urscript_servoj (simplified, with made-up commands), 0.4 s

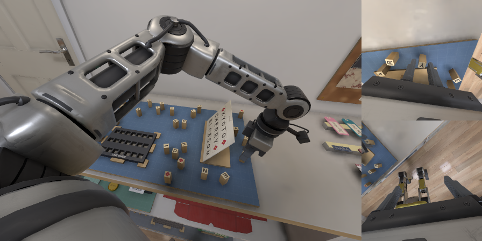R joints 125 52 -90 127 -56 98 -102, 289 -170 264, 0 0 -100, 0 -100 0, 110. L joints 104 10 -117 84 104 -77 -18, 461 54 55, -1 17 -99, -100 -8 0, 30. Torso joints 350. Base. Head 37 40. Camera 108 51 433, 61 46 -65, 60 -80 0
right: servoj([2.1855, 0.9031, -1.5711, 2.2148, -0.9719, 1.7183, -1.7830])
right: rq_move(0)
left: servoj([1.8085, 0.1797, -2.0471, 1.4595, 1.8191, -1.3409, -0.3149])
left: rq_move(186)
set_torso([0.350])
set_base([0.000, 0.000, 0.0000])
set_head([0.6481, 0.7015])

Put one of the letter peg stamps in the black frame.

left: servoj([1.7924, 0.1765, -2.0528, 1.4544, 1.8072, -1.3297, -0.3121])
left: rq_move(255)
set_base([0.000, 0.000, -0.0002])
